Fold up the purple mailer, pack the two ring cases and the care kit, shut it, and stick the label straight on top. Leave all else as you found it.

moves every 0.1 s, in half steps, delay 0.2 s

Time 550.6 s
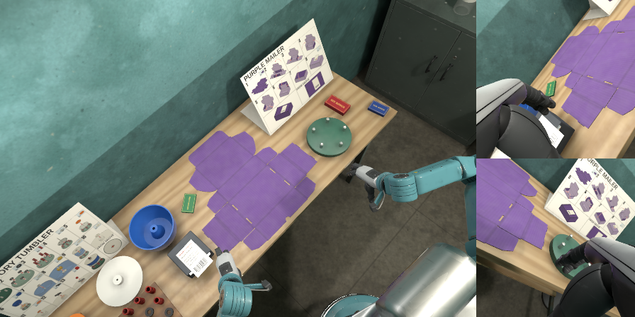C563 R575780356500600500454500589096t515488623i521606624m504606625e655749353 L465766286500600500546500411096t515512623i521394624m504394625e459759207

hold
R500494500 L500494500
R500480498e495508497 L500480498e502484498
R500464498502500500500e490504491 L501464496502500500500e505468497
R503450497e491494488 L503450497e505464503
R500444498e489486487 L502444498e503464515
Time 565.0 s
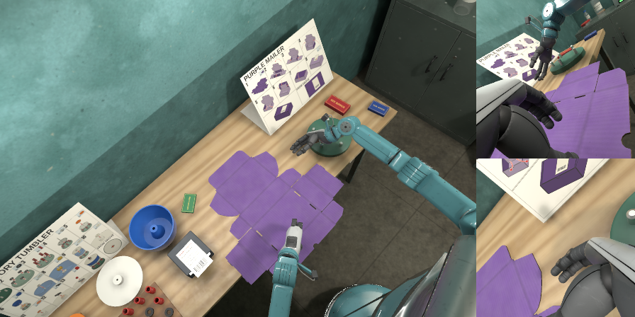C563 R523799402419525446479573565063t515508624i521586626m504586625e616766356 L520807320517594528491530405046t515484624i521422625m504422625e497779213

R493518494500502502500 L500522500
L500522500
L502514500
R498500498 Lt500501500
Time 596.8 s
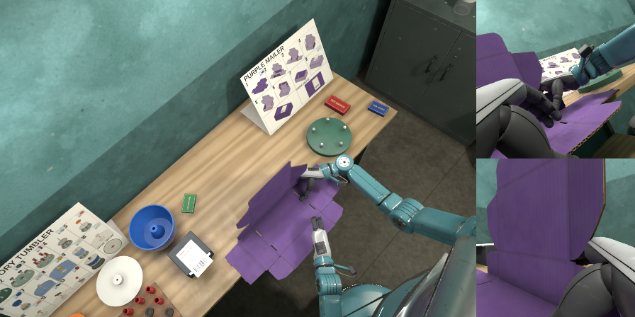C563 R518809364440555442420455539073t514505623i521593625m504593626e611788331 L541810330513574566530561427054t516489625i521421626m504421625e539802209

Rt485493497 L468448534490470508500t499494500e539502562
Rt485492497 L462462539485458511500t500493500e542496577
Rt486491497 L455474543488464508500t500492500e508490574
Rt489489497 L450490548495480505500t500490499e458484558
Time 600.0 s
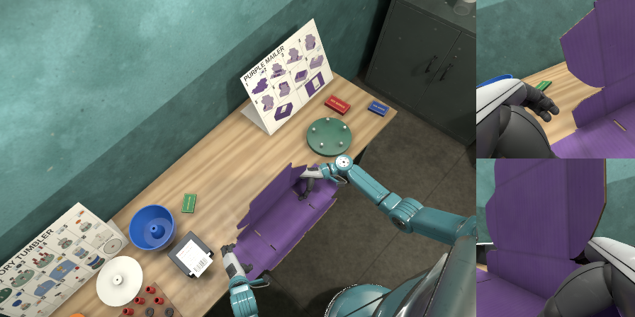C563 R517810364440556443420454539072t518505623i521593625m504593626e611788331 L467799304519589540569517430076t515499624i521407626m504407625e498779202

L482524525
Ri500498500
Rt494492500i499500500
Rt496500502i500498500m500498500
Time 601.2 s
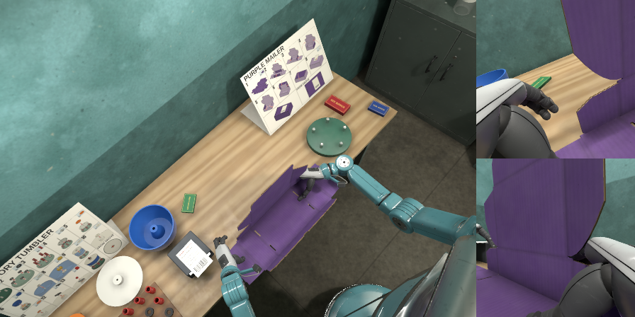C563 R518810364440556443420454538064t521511625i521591626m504588626e611788331 L461806311519590540569517430082t515502624i521405626m504405625e498780209

Rt494494500i500501500
Rt494494499
hold
R497516495
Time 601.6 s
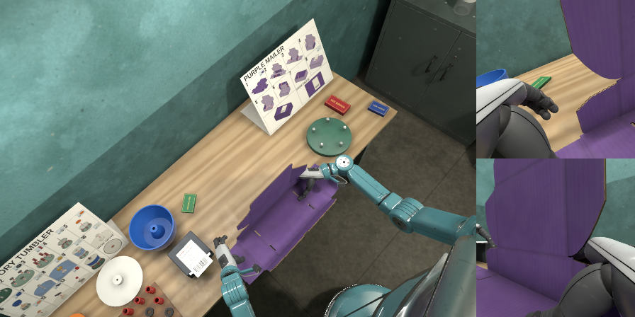C563 R518810364440556443420454538065t521511625i521593626m504589626e611788331 L461806311519590540569517430082t515502624i521405626m504405625e498780209

R495514495500500498500
R493512496
R493510496501500496500
R493508496
R493508496
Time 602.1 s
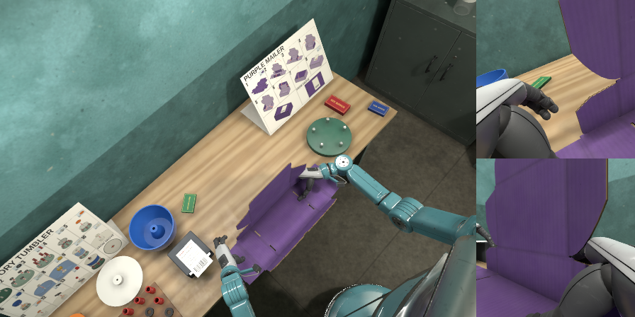C563 R517810364441557443419455538067t522508624i521592626m504589626e610787331 L461806311519590540569517430082t515502624i521405626m504405625e498780209

R495508497500498498500t493496500
R497508497
hold
hold
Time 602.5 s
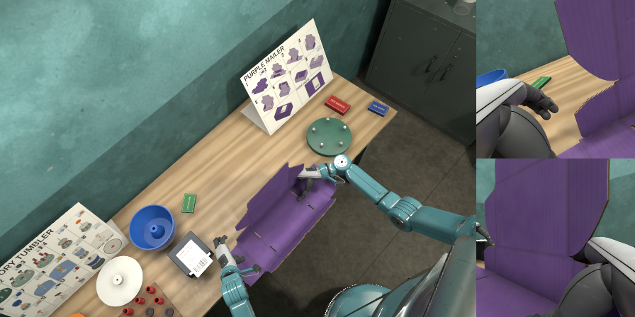C563 R516810364442557442419456538069t522507624i521592626m504589626e610787332 L461806311519590540569517430082t515502624i521405626m504405625e498780209

hold
R498512498
hold
R498514498
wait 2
L503508495499514506500
R500516498 L510514492499526512500
L512518491501534515500
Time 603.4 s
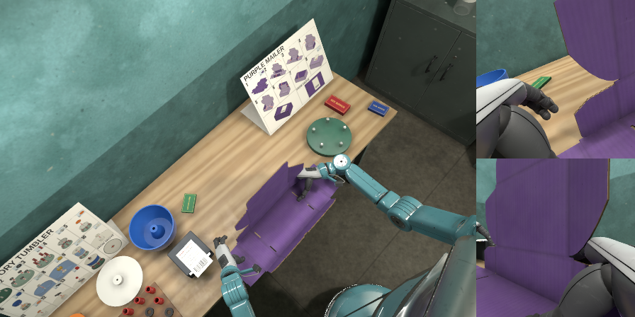C563 R516810364442557442419456537069t523507624i521592626m504589626e609786332 L461807310519590539566518427082t515502624i521405626m504405625e498779208

L513522495502534511500
L509522498503530507500
L507524504501528504500
L511518507497534505500
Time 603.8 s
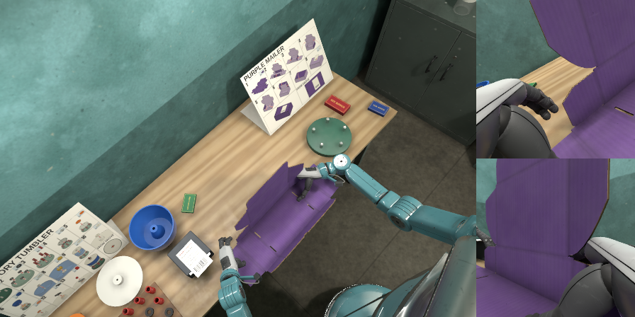C563 R516811364442558442418456537068t523507624i521592626m504589626e609786332 L464810309520591536546524415082t515502624i521405626m504405625e496778206

L517518508493540511500
L521518509496544516500
R498516498 L523516505497546520500t497501500
L524516503499544520500t496500500
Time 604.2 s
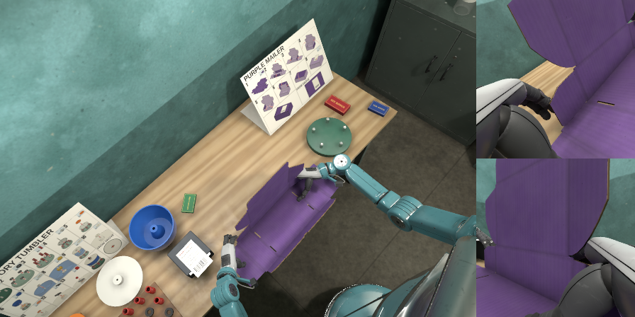C563 R516811364442558442419455537068t523508624i521592626m504589626e609786332 L467811310522594528520524405083t518502624i521404626m504405625e493775211

L522516503500542518500t495502500i500499500m500499500
L522516501504544519500t494502500
L523514499505548522500t493503500i501497500m500498500
L521508497506544518500t492503500m500498500
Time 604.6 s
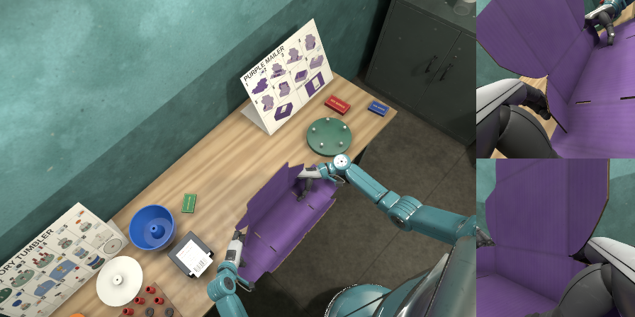C563 R516811364442558442419455537068t523508624i521592626m504589626e609786332 L471811310517596522491523403083t519502624i520404626m504404625e492773216

L519500498505538513500t491505499i501496500m500497500
L523494499500526508500
L532488505494510507500t497504499i501496499m500498500
L542488514488490508500t503501500
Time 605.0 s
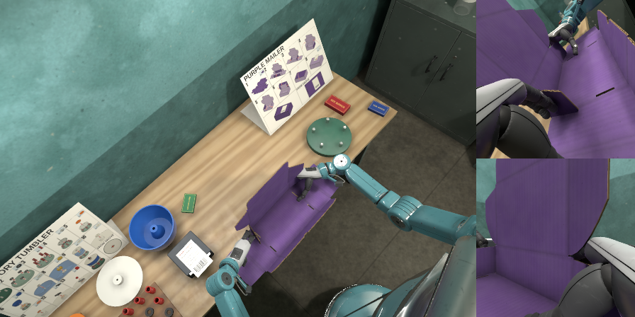C563 R516811364442558442418456537068t524507624i521592626m504589626e609786332 L475810310511597520460523411091t511507624i521401626m504401625e492772218

L550494524486476507500t504499500
L543498536491474504500t504498501i500501500m501498500
L529500546498476500500
L514500544500482500500t501500500m500497500
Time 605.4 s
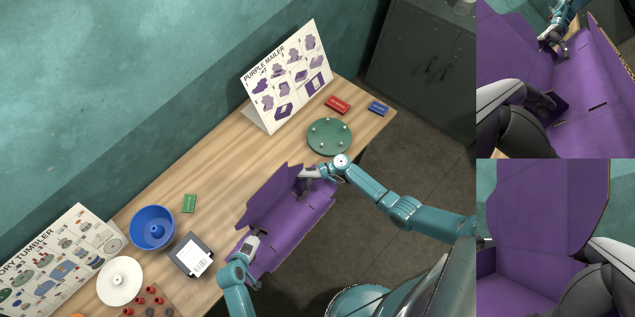C563 R516811364442558442418456537068t523507624i521592626m504589626e609786332 L484808314504599513471513405092t514507624i521398625m504401625e492772218

L505502532500490500500t501498500i500502501m500499500
L499500504500494500500t500497501i500504501m500501500
L498502475t500491502i499509502m500504500
L488502452t500481503i499514502m500508500
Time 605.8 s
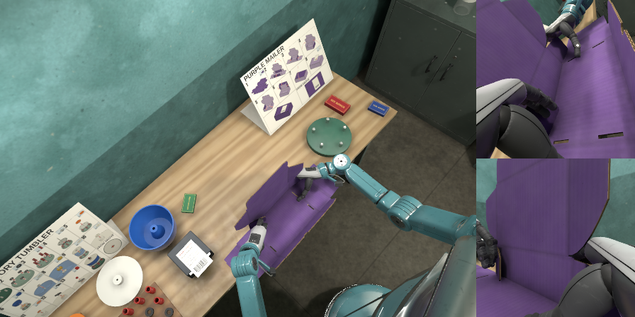C563 R516811364442558442418456537068t524507624i521592626m504589626e609786332 L486808320503599513479513403090t515506625i521400625m504400626e494773222

L476500443t501478502i499514501m500508500
L464500443500498498500t501474500i500516500m500509500
L461500448502492492500t501482498i500511499
L471498448504480484500t501487496i500509498m500506499
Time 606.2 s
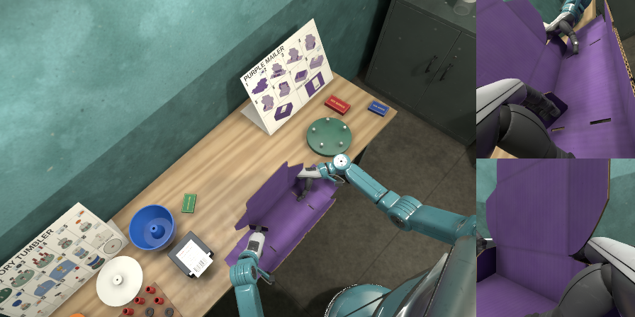C563 R516811364442558442418456537068t524507624i521592626m504589626e609786332 L483808310503599513480514403058t516486628i520416627m505409626e492773211

L485496449505468479500t499508498i501506498m499513500
L496496456505470479500t499512499i501498499m499509500
L499498469504476482500t499517500i500490500m500501500
L498500483t500516500i500485500m500490500
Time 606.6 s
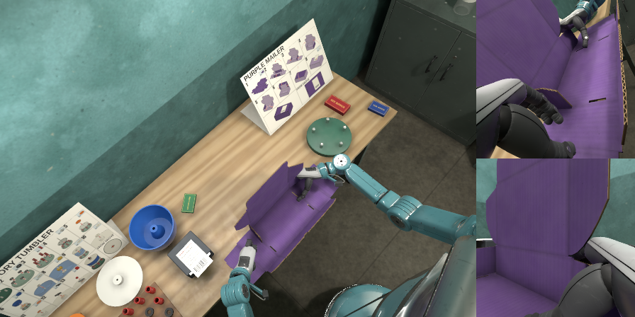C563 R516811364442558442418456537068t523507624i521592626m504589626e609786332 L479807299512598518498518402037t516476625i521428625m504420625e493773199

L497500495499496496500t500516500i500484500m500486500
hold
L500502502i500495500
hold
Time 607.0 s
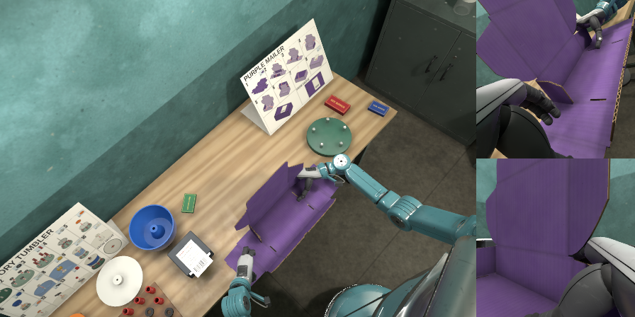C563 R516811364442558442418456537068t524507624i521592626m504589626e609786332 L479807296517597520507519402070t515495625i521410626m504411626e494773196

hold
L501502494500498500500
L503504486500496500500t500496500i500503500m500502500
L505504477500494500500t500500499i500502500e501490467
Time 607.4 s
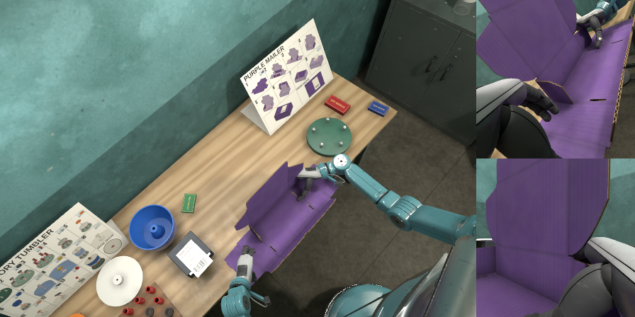C563 R516811364442558442418456537068t524507624i521592626m504589626e609786332 L479807295516597520508519402076t515499625i521408626m504408625e494773196

L507506469500492500500t500497500i500504500m500505500
L508508465500490500500i500501500m500501500
L508508463500490500500t500490500i500506500m500503499
L513506460500494502500t500499500i500502500m500502500
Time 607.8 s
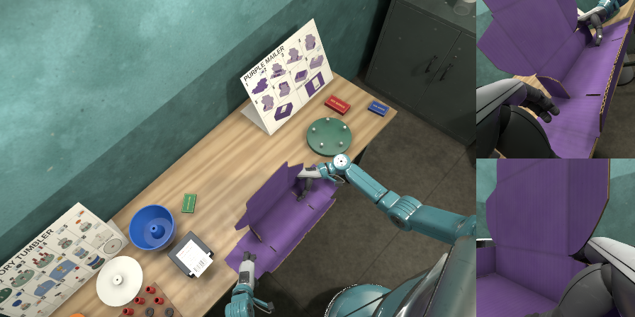C563 R516811364442558442418456537068t523507624i521592626m504589626e609786332 L480808290515597521513519403070t515496625i521411626m504412625e495771188

L520506455501500504500t500499500
L535506446502516511500
L549504437500532518500t500501500i500499500m500499500
L557502439501540521500
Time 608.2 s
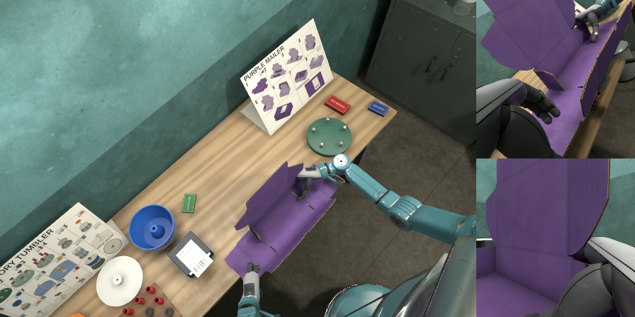C563 R516811364442558442418456537068t524507624i521592626m504589626e609786332 L486809278510597521507520402065t515493625i521413626m504413625e497766176

L558502454502536519500t500502500i500498500m500498500
L549502493500522510500i500498500m500498500
L536502531t500503500i500497500m500497500
L517502549t500503500i500497500m500497500
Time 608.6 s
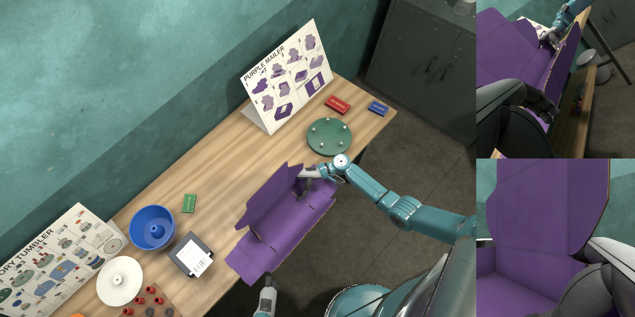C563 R516811364442558442418456537068t523507624i521592626m504589626e609786332 L496809271503598520485521403068t515494625i521412626m504412625e497758168

L497502549t500503500i500497500m500497500
L476502544500500500500t500504500i500497500m500497500
L464502543i500497500m500496500
L464502551t500504500i500497500m500494500
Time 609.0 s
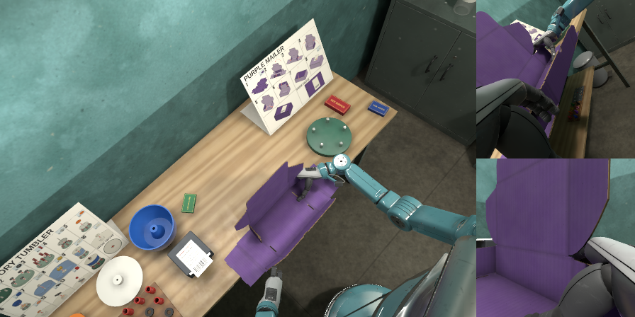C563 R516811364442558442418456537068t523507624i521592626m504589626e609786332 L497809281504598520485520403075t515498625i521408626m504409625e497767177

L472502559t500503500i500497500m500494500
L489502565t500503500i500497500m500493500
L508502565t500503500i500496500m500493500
L530502556m500494499
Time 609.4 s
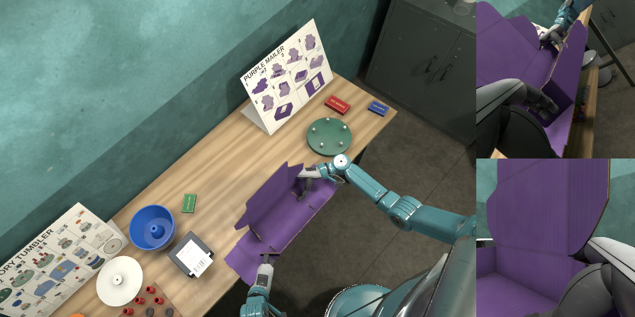C563 R516811364442558442418456537068t524507624i521592626m504589626e609786332 L491810292504598520485520403084t515503625i521404626m504403626e496773190

L546502543t500502500
L553502529i500497499m500502500
L552500516
L544502506
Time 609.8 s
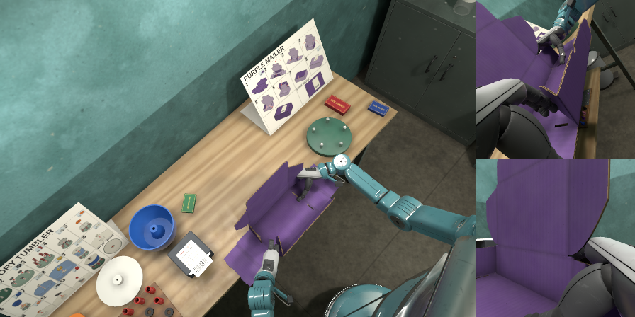C563 R516811364442558442418456537068t524507624i521592626m504589626e609786332 L500810301504598520485520403090t515505625i521402626m504398625e497778198

L533502499i501498500
L511500498m500501500
L486500499
L456500494
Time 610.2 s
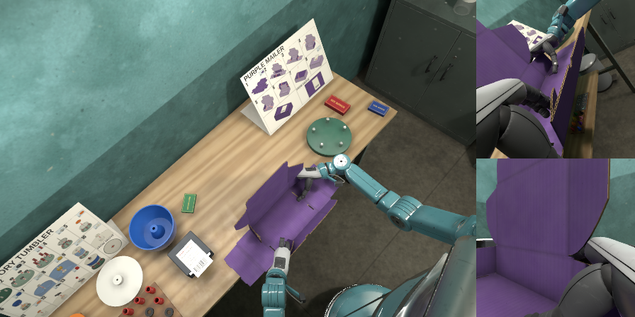C563 R516811364442558442418456537068t524507624i521592626m504589626e609786332 L506810302503598520485520403091t515506625i521399625m504401625e499780199

L436502485i500501500
L431502468i500502500
L439500453500496498500
L445494444507480485500
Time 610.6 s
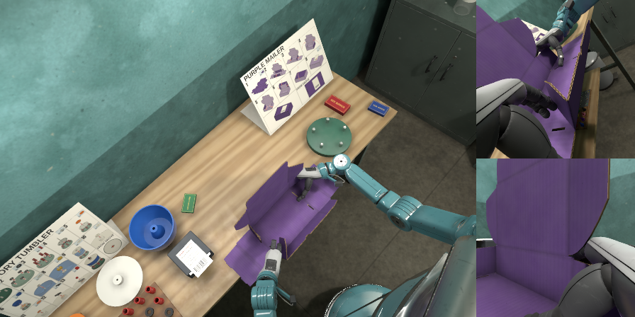C563 R516811364442558442418456537068t524507624i521592626m504589626e609786332 L495810298504598520485520403090t515506625i521400625m504401625e496776195

L450490441513464472500
L457494439518456465500
L462498440523454460500
L467506437524454458500
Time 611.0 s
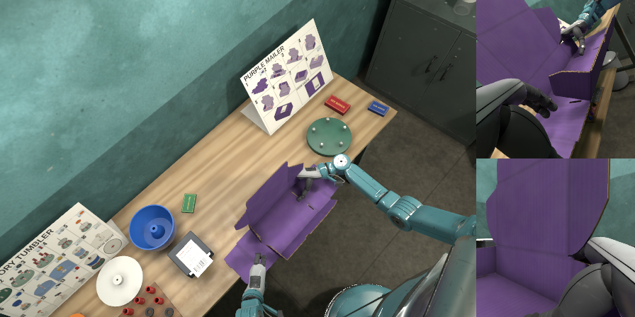C563 R516811364442558442418456537068t524507624i521592626m504589626e609786332 L485808287514594530510529405090t515506625i521401625m504401625e498770180

L468510435524454458500
L469510438523456460500
L472510444523460464500
L477508456519468471500
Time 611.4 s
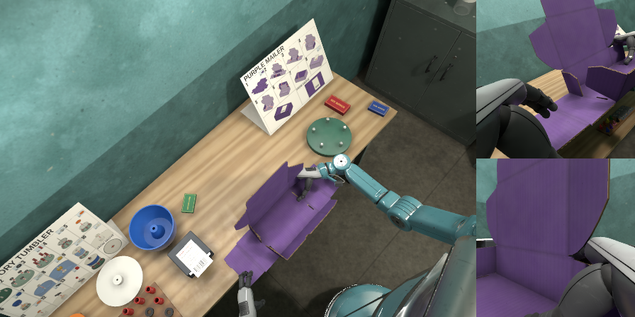C563 R516811364442558442418456537068t523507624i521592626m504589626e609786332 L479808274527580553549536421090t515506625i521401625m504401625e506766165

L485506468513476480500
L492504482507488489500
hold
hold
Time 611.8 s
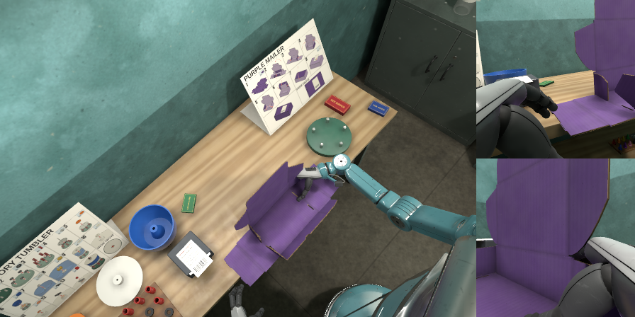C563 R516811364442558442418456537068t523507624i521592626m504589626e609786332 L476809267528570566568534435090t515506625i521401625m504401625e514769160

hold
hold
L498522500502500498500
L496544499505502495500
L496568499508504492500
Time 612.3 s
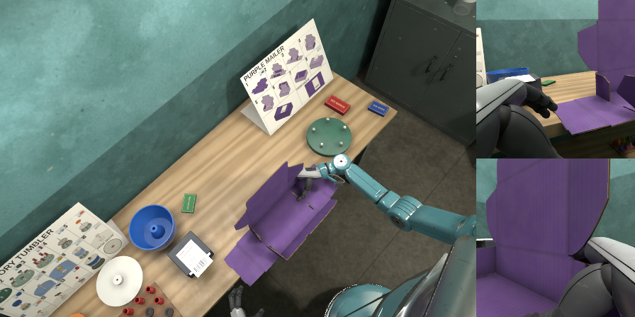C563 R516811364442558442418456537068t524507624i521592626m504589626e609786332 L476810267529569566568534435090t515506625i521401625m504401625e516772161

L500580502510506490500
L510578510510506490500
L520560521508504492500
L531532534
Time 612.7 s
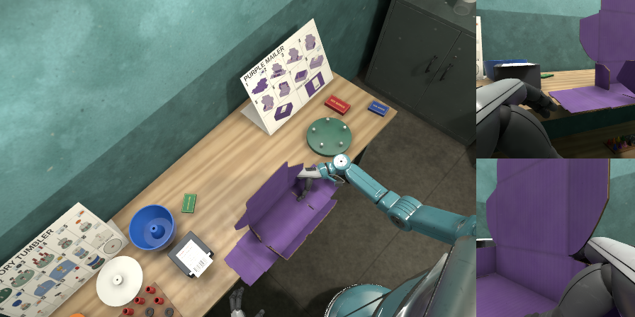C563 R516811364442558442418456537068t524507624i521592626m504589626e609786332 L476823267535563569568534435090t515506625i521401625m504401625e525786172

L538504541
L528470531498500502500
L512446517495500503500e469464464
L504432511493498505500e449444453
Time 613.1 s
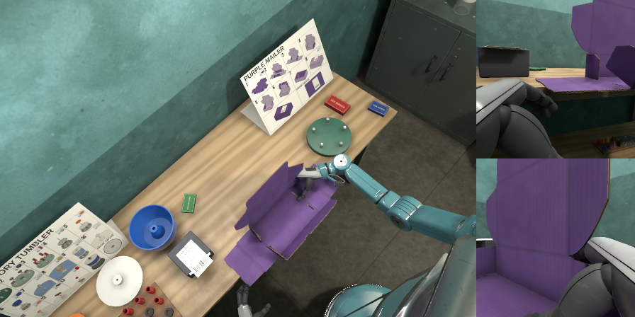C563 R516811364442558442418456537068t524507624i521592626m504589626e609786332 L483828274537561570568534435090t515506625i521401625m504401625e527789174

L503432513491496504500e434428456
L503440515491496504500
L502452517491498504500e430424484
L506458518491498504500e456454496
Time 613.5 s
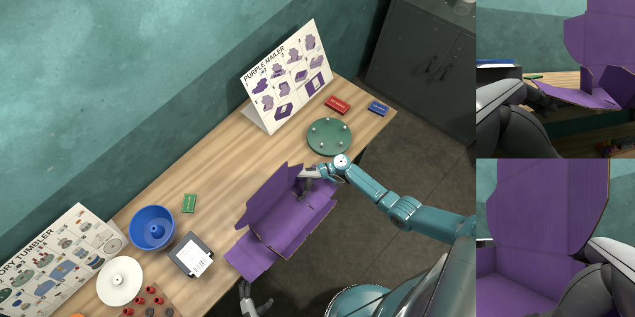C563 R516811364442558442418456537068t524508624i521592626m504589626e609786332 L484815276534566567568532434090t515506625i521401625m504401625e513774166

L510458521493496505500
L516462528498486508500
L521466535502472511500
L514474528504472509500e591590543
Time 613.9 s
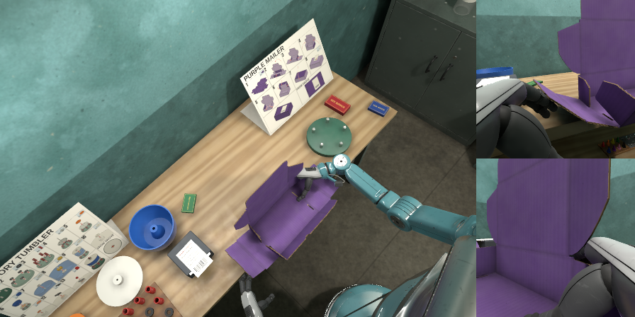C563 R516811364442557442419456537069t524507624i521593626m504589626e609786332 L486806280530571564569531434089t515506625i521402625m504401625e513775166

L505488513e529526515
L499498504500496502500e479482491
L500502502e468472487
L514498518507486506500t500499500e526522512
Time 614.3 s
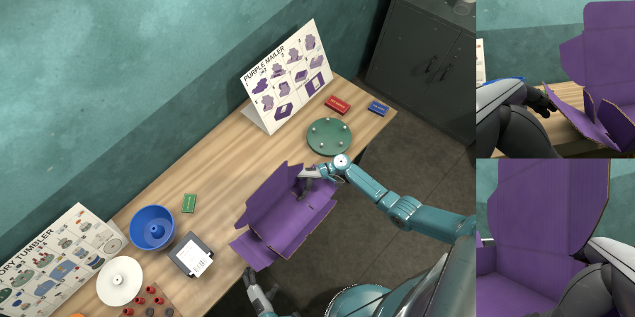C563 R516811364442558442419456537068t524507624i521593626m504589626e609786332 L488801285517570569576536445089t515506625i521402625m504401625e522784170

L532494538515468514500e610580556
L546490550521456517500e668600592
L550490552518458519500e677574604
L552494553511468517500i500501501e648542596
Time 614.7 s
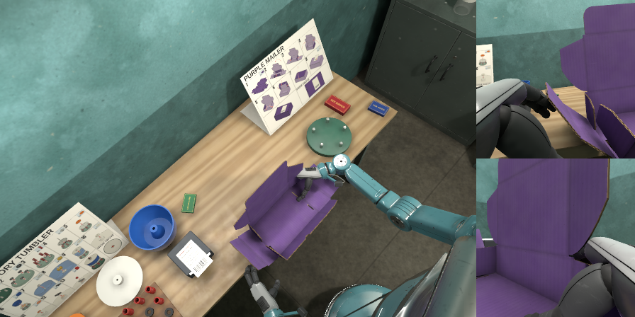C563 R516811364442558442418456537069t524507624i521593626m504589626e609786332 L491800290502566575580544460089t515505625i521401625m504401625e540796179

L547494554505480515500e597518578
L533494555497496514500i501503501e516512549
L509490558485514511500e418508524
L493492558474528506500i501502500
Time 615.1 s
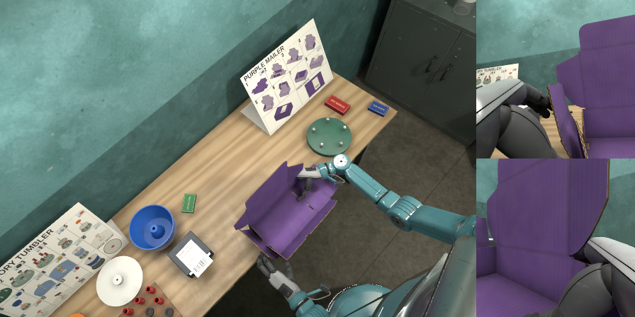C563 R516811364442558442418456537068t524508624i521593626m504589626e609786332 L501798301479559578581556480089t515505625i521400626m504401625e560802195

L488494553467538503500t500498500m500501500
L492498545461542499500t501493501i500502500m500502500
L495504540456546496500t501490502i500504501m500503500
L498510536451546491500t501493501i500502501m500502500
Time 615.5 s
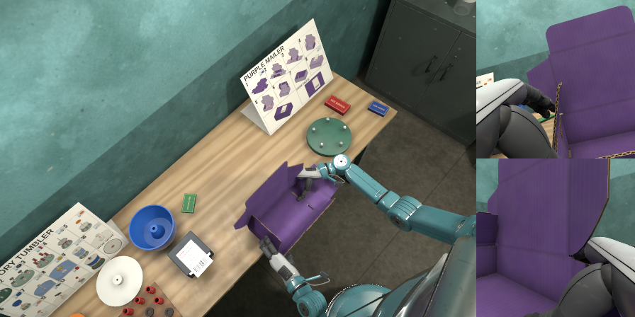C563 R516811364442558442419455537068t524508624i521593626m504589626e609786332 L500797312493575566569551449087t514504624i520403626m504402625e528798199

L497516530449542482500t501496500m500502500
L497520524449534474500t501499500m500501500
R501516496 L494524519448526468500t501500500i501499499
L494524509452520468500t500501500
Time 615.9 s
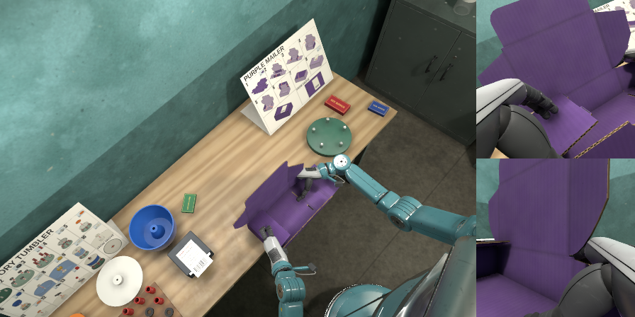C563 R516811364442557442419455537068t524508624i521593626m504589626e609786332 L500799317514591540555526421082t515500625i520405626m504403625e503785211

L495522495458520476500i500498500m499500501
L496516483470528487500t499500500i500498500
L495508478486544497500t499502500i500498500m499500500
L491504477495554503500t499505500i500496500m499498500
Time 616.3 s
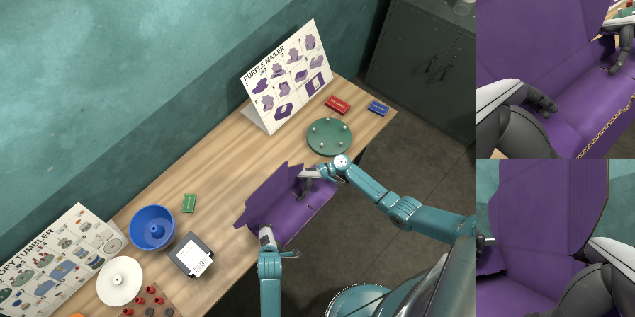C563 R516811364442557442419455537068t524508624i521593626m504589626e609787332 L500803315535594503540489409085t516502625i521402626m505401625e496777222

L490504479499554504500t500506499i500496499m499497500
L493504486501542504500t500502499i500499499m499500500
L495504497503526507500i500501500m499503500
L495504503503514505500t500499500
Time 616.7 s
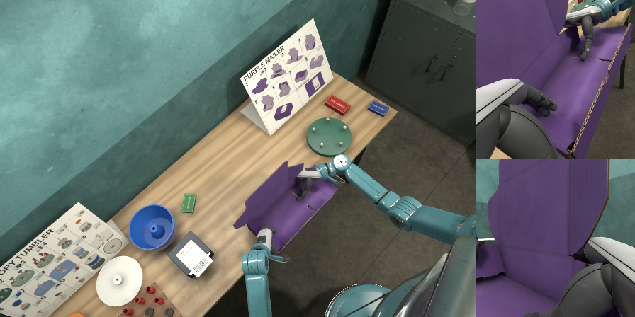C563 R516811364442558442419455537068t524508624i521593626m504589626e609787332 L499804311531595491508488401096t515508624i521399625m505396625e493773222

L497502503502506502500t502500500m499505500
Lm499504501
Lt499500500m499504501
Lm499504501
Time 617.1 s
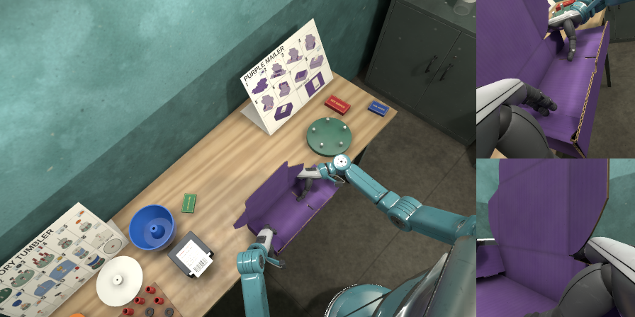C563 R516811364442558442419455537068t524508624i521593626m504589626e609787332 L498804311527596490499490401093t517507624i521400625m504398625e493773223

Lt499497500i500502500m499505501
L497504503501506504500t500496501m500502501
L495504505506516510500t500489502i500506501m500504500
L492504506508520512500t500479502i500512502m500508500
